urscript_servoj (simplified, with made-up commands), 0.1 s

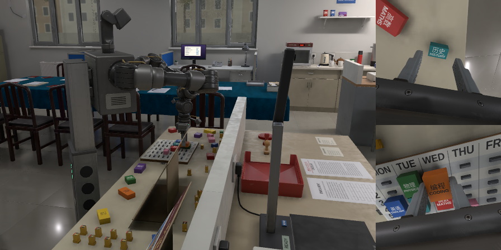R joints 86 10 -112 109 -70 -11 44, 418 -85 64, 0 0 -100, -59 -80 0, 37. L joints 90 29 -125 66 -58 13 76, 613 346 61, 0 0 -100, 82 57 0, 54. Torso joints 788. Base. Camera -298 -1717 678, 40 88 -28, 91 -41 0
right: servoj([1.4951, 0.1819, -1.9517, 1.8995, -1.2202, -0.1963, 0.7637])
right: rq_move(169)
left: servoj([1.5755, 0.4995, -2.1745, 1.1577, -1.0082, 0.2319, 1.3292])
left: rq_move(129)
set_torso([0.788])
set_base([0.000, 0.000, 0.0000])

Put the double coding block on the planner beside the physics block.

right: servoj([1.4729, 0.1754, -1.9623, 1.8758, -1.2086, -0.2129, 0.7460])
right: rq_move(189)
left: servoj([1.5412, 0.4866, -2.1755, 1.1249, -0.9878, 0.2272, 1.3200])
set_base([0.000, 0.000, -0.0002])
